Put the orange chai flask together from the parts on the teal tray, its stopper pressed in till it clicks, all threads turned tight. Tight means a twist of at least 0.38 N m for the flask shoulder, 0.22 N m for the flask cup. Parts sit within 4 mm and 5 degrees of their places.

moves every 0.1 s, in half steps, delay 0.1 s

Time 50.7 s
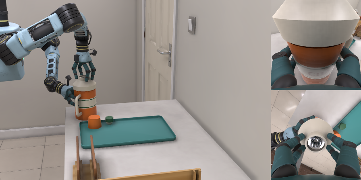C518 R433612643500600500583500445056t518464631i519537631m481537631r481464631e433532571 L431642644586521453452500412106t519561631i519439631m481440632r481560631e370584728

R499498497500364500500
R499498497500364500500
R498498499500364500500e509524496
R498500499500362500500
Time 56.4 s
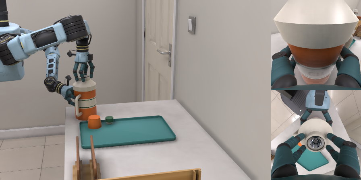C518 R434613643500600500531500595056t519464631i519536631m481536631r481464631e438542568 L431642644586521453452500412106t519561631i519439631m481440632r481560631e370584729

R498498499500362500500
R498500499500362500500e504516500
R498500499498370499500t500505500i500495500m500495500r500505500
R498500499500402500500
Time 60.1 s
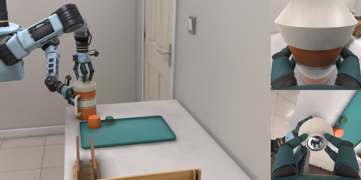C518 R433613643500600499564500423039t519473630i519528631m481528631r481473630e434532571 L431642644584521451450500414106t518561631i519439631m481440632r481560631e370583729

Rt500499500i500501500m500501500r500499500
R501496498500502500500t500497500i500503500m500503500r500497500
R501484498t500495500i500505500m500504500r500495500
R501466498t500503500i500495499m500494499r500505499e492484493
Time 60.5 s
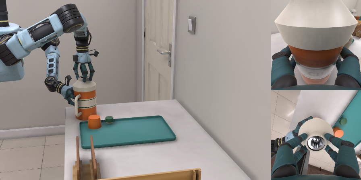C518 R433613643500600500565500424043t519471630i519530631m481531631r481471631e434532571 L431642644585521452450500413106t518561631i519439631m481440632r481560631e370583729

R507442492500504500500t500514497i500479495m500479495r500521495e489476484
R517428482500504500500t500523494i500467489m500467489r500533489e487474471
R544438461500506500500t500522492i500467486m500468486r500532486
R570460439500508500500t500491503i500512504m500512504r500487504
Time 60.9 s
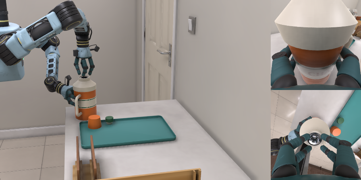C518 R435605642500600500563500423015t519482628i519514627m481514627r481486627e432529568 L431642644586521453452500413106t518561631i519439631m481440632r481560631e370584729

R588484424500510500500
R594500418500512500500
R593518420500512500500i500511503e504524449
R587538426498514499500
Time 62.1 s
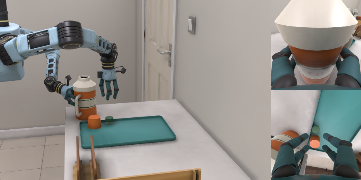C518 R467630616500600500546500411036t519474631i519526631m481526631r481474631e437547551 L431642644586521453452500412106t518561631i519439631m481440632r481560631e370584729

R497572501501506498500
R496554500
R496534500
R497518501
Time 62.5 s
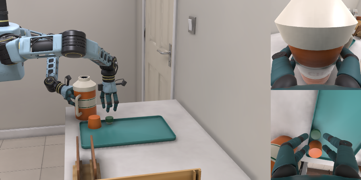C518 R467644616500600500543500410036t519474631i519526631m481526631r481474631e439555553 L431642644586521453452500412106t518561631i519439631m481440632r481560631e370584729

hold
R498502499
hold
hold
hold
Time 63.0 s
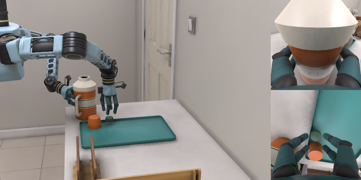C518 R466646616500600500543500409036t519474631i519526631m481526631r481474631e440556554 L431642644586521453452500412106t518561631i519439631m481440632r481560632e370584729

R498512499
R497526498
R497536498
R496538500t500504500i500495500m500495500r500504500
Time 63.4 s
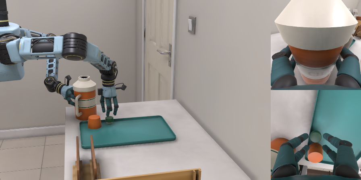C518 R466649616500600500543500409036t519474631i519526631m481526631r481474631e440557554 L431642644586521453452500412106t518561631i519439631m481440632r481560632e370584729

R498534499
R498530499t500504500i500495500m500495500r500504500
R498518499t500504500i500495500m500495500r500504500
Rt500504500i500495500m500495500r500504500
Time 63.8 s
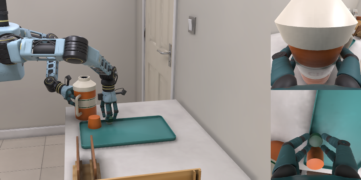C518 R466655616500600500543500409027t519478631i519521631m481521631r481478631e440560555 L431642644586521453452500412106t518561631i519439631m481440632r481560631e370584729

Rt500504500i500495500m500495500r500504500
Rt500504500i500495500m500495500r500504500
Rt500499500i500499500m500501500r500504500
Rt500511496i500482492m500483493r500517494
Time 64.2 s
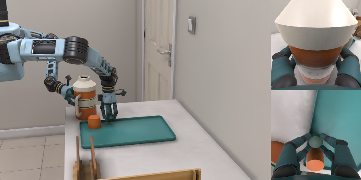C518 R466656616500600500543500409020t519481631i519518632m481517631r481481631e440561556 L431642644586521453452500412106t518561631i519439631m481440632r481560632e370584729

R500488500t500523489i500465480m500466480r500533482
R498474499t500527486i500461474m500461474r500538476
R498454499500494500500t499521490i500468481m500471483r500529483
R498436499500486500500t498520490i500467479m500473483r500529482
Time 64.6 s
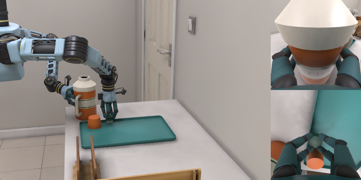C518 R466653616500600500543500410012t521485629i519514630m481509628r481487629e440560555 L431642644586521453452500412106t518561631i519439631m481440632r481560631e370584729

R498412499500470500500t498523488i500464475m500469478r500533478
R497394501500456500500t497526486i500460471m500466474r500536474
R498378499500440500500t497527485i500459469m500464472r500538472
R497374501499428502500e487454483
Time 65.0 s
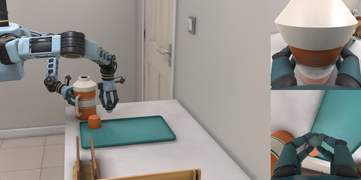C518 R466641616501600501555500417012t521485629i519514630m481509628r481487629e439555551 L431642644586521453452500412106t518561631i519439631m481440632r481560631e370584729

R495374501497420501500e486454487
R491376507497416501500e487454495
R483380513497414501500
R474386520499412502500
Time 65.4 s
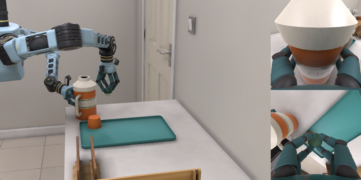C518 R465616617501600500589499455012t521485629i519514630m481509628r481487629e436547547 L431642644586521453452500412106t518561631i519439631m481440632r481560631e370584729

R457398533499412502500
R444412544499412502500
R426436559497414501500
R413458570499414502500e505476551
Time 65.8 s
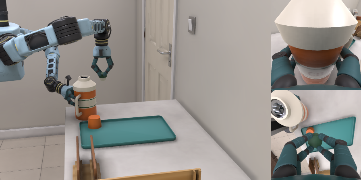C518 R458599623500600500600500505012t521485629i519514630m481509628r481487629e435541549 L431642644586521453452500412106t518561631i519439631m481440632r481560632e370584729

R406480577500420500500e505480559
R404492576500428500500e505486563
R413502570500440500500e505494563
R426508559501454503500e504498556
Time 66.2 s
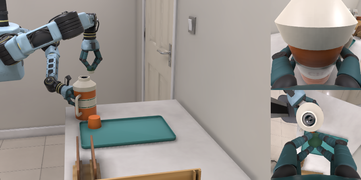C518 R443596635501600500587499550012t521485629i519514630m481509628r481487629e436537558 L431642644586521453452500412106t518561631i519439631m481440632r481560631e370584729

R448516541501468503500
R467520525502480501500
R482516510
R492510502502496501500t497522489i500464476m500470479r500532479
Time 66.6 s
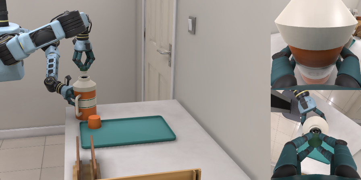C518 R434598642500600500576500565012t521485629i519514630m481509628r481487629e436537566 L431642644586521453452500412106t518561631i519439631m481440632r481560631e370584729

Rt497518491i500469481m500475484r500527484
R498500499
Rr500528484
R500500500
R503508499497500498500
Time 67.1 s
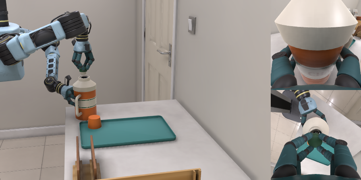C518 R434599643500600500575500566013t522485629i519514630m481509628r481486629e436538566 L431642644586521453452500412106t518561631i519439631m481440632r481560631e370584729

R507518500494500499500
R507524500494500499500
R503526499496500500500
R498526499
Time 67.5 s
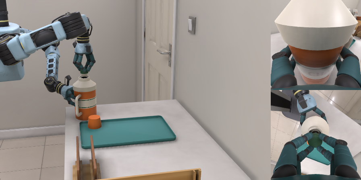C518 R435602643500600497575501566013t522485629i519514630m481509628r481486629e437539568 L431642644586521453452500412106t518561631i519439631m481440632r481560631e370584729

R498522499
R498514499
hold
hold
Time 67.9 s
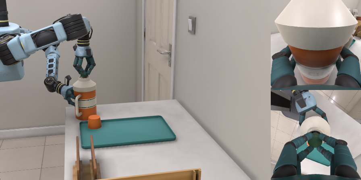C518 R435606643500600497575502566013t522485629i519514630m481509628r481486629e437541569 L431642644586521453452500412106t518561631i519439631m481440632r481560631e370584729

hold
R498508499
R498516499
R499520497
R499520497
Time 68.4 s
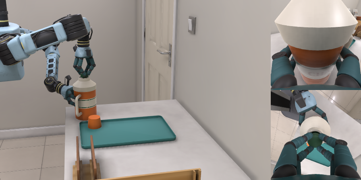C518 R435607643500600497575502566013t522485629i519514630m481509628r481486629e438541569 L431642644586521453452500412106t518561631i519439631m481440632r481560631e370584729

R499522497t497520490i500467479m500473482r500530481
R501526498t497523488i500463475m500469478r500533478
R501526498t497525486i500460471m500466474r500537474
R501524498498500499500t497526485i500459469m500465472r500538472
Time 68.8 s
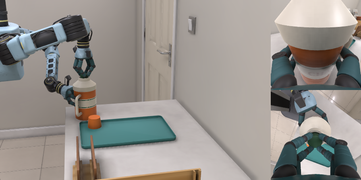C518 R435608643500600497575501566012t522485629i519514630m481509628r481487629e438542569 L431642644586521453452500412106t518561631i519439631m481440632r481560632e370584728

hold
R501522498 Lt501469503i499547500m499550499r499452499
R501512498
R501500498
R501490498
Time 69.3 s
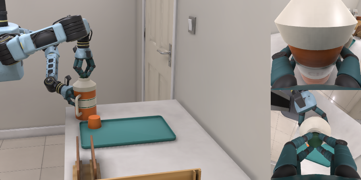C518 R435608643501600497575501566012t522486629i519514630m481509628r481487629e438542569 L431642644586521453452500412106t519561631i519439631m481440632r481560631e370584728

R499482497
R499474497e494480499
R497470498e494480499
R497478498
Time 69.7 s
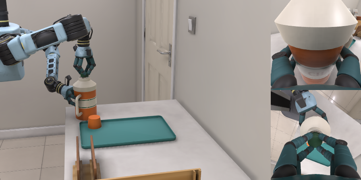C518 R435606643500600497575502566012t522486629i519514630m481509628r481487629e437541569 L432642644586521453452500412106t519561631i519439631m481440632r481560631e370584729

R498486499
hold
hold
hold
R498502499
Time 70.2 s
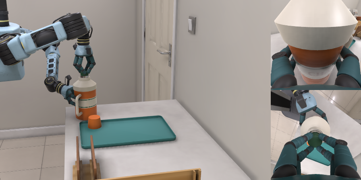C518 R435604643500600497575502566012t522486629i519514630m481509628r481487629e437540569 L432642644586521453452500412106t519561631i519439631m481440632r481560631e370584728

R498512499
R499518497
R499518497i500459470m500466474r500537473
R499512497t497519491i500469481m500475484r500528483
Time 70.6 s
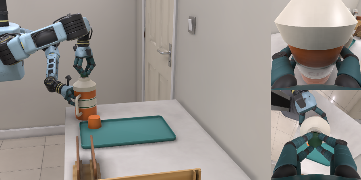C518 R435607643501600497575502566012t522486629i519514630m481509628r481487629e437540569 L432642644586521453452500412106t519561631i519439631m481440632r481560631e370584728

R498506499t498502499i500492496m500498498r500506497
Rt498489502i500511501m500516503r500488502
Rt497487502i500514501m500519502r500485502
Rt497486502i500515501m500521502r500484502
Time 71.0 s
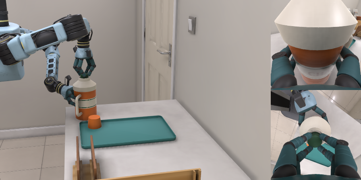C518 R435608643501600497575502566017t522483629i519516630m481512629r481484629e438541569 L432642644586521453452500412106t519561631i519439631m481440632r481560631e370584728

Rt498491501i500508501m500510501
Rt499498500i500502500m500502500r500497500
R497496498t500502500r500501500
R498482499t500503500r500503500
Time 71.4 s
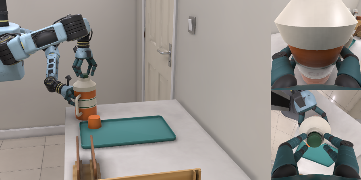C518 R435608643501600496575502566042t519470631i519529631m481529631r481470631e438541569 L432642644586521453452500412106t519561631i519439631m481440632r481560631e370584728

R500464496500496500500t500494500i500507500m500507500r500494500
R507444481500482500500t500490500i500510500m500510500r500491500
R514434460502462501500
R525446429501442503500t500496500
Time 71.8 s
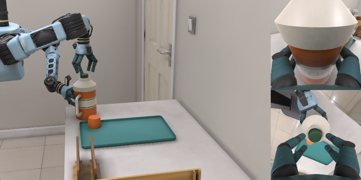C518 R435603642501600497573502568051t519466631i519533631m481533631r481467631e437540568 L432642644586521453452500412106t519561631i519439631m481440632r481560631e370584728

R535470405501426503500e492510407
R541494394499416502500e489522401
R540510396499412502500e486530406
R535530409499410502500e486538417
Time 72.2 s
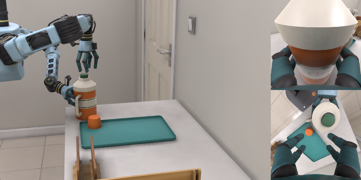C518 R442596626501600499535501594059t519462631i519538631m481538631r481463631e436540553 L432642644586521453452500412106t519561631i519439631m481440632r481560631e370584728

R529550419498410503500e486540429
R523570437499410502500
R517582452499410502500
R512592468500412500500
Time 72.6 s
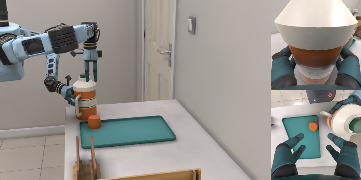C518 R447605613500600499481501598059t519462631i519538631m481538631r481462631e433547539 L432642644586521453452500412106t519561631i519439631m481440632r481560631e370584729

R506600478500412500500
R503606488500412500500
R500610493500414500500e507538504
R498606496501424498500e508534510
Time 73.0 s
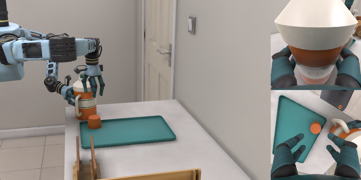C518 R449623609500600499434500575059t519462631i519538631m481538631r481462631e433556535 L432642644586521453452500412106t519561631i519439631m481440632r481560631e370584729

R498596499501438498500e508532510
R497576501501456498500e507528511
R497558501501470498500e506522510
R497536501501484498500e503514506
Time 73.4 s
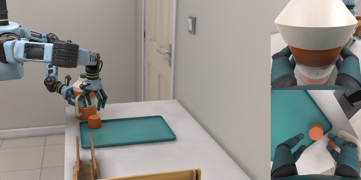C518 R449639609500600499412500548060t519462631i519538631m481538631r481462631e434561537 L432642644586521453452500412106t519561631i519439631m481440632r481560631e370583728

R497520501e501506505
hold
hold
hold
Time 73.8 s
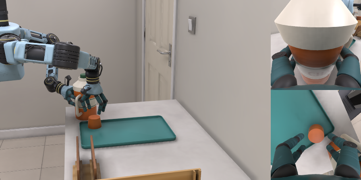C518 R449643609500600500410500543060t519462631i519538631m481538631r481462631e435563538 L432642644586521453452500412106t519561631i519439631m481440632r481560631e370584728

R498510499500498500500
R497524498
R497540498
R498546499
R500544500
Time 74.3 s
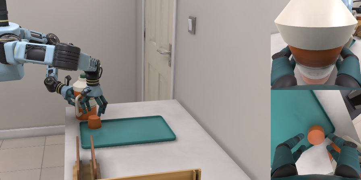C518 R449646609500600500409500542060t519462631i519538631m481538631r481462631e435564538 L432642644586521453452500412106t519561631i519439631m481440632r481560631e370584728

R498538499t500505500i500495500m500495500r500505500
R497530501
R497524501t500505500i500495500m500495500r500505500
R497516501t500505500i500495500m500495500r500505500
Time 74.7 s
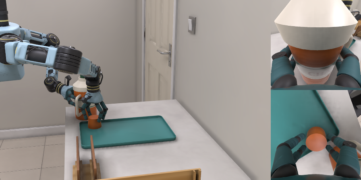C518 R449653609500600500409500542055t519465631i519536631m481536631r481464631e436567540 L432642644586521453452500412106t519561631i519439631m481440632r481560631e370584728

R498508499t500505500i500495500m500495500r500505500
Rt500505500i500495500m500495500r500505500
Rt500503499r500505499
Rt500509498i500485497m500485497r500515497
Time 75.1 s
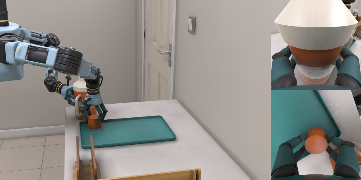C518 R449655609500600500409500542046t519470631i519532631m481531631r481469631e436568540 L432642644586521453452500412106t519561631i519439631m481440632r481560631e370584728

R498498499t500516496i500475493m500475493r500524493
R498488499t500517495i500472491m500473491r500527491
R498476499m500474492
R499454502500496500500
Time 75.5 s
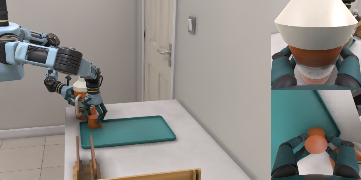C518 R449655609500600500409500542042t519472630i519530631m481529631r481471631e436568540 L432642644586521453452500412106t519561631i519439631m481440632r481560631e370584728

R497436501500488500500
R497412501500472500500e495460485 Le500502500
R498394499500458500500
R497380501500442500500
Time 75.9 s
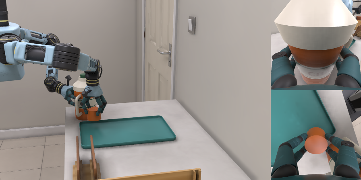C518 R449643609501600500406500533042t519472630i519530631m481529631r481471631e435564538 L432642644586521453452500412106t519561631i519439631m481440632r481560631e370584728

R497374501499432502500
R496372502499422502500
R498372503499418502500e492454498
R494376510500414500500
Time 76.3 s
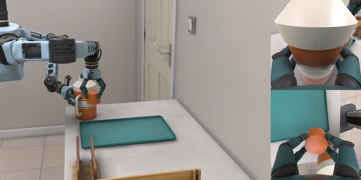C518 R449621609500600501400500493042t519472630i519530631m481529631r481471631e433557535 L432642644586521453452500412106t519561631i519439631m481440632r481560631e370584729

R489378519498414499500 Lt499469503i501547500m501549499r501452499
R480386537498414499500
R475396555497414501500
R463420578499414502500e523462576
